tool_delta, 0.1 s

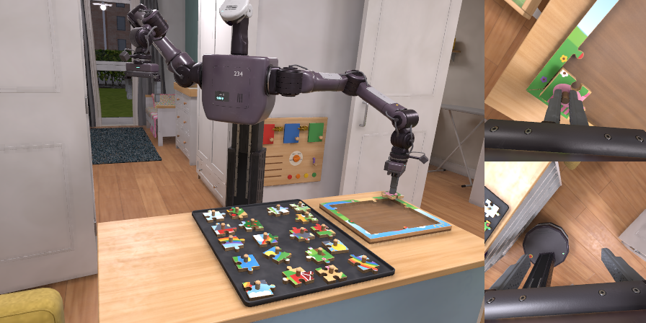R -358 162 1336, 0 100 0, -93 0 36, 110. L 620 479 1330, 0 100 0, -56 0 -83, 11. Base. Camera 547, 1 28 96, 100 -5 0

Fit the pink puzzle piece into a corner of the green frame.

R500500500500500500500 L499501503500500500489 B500500500
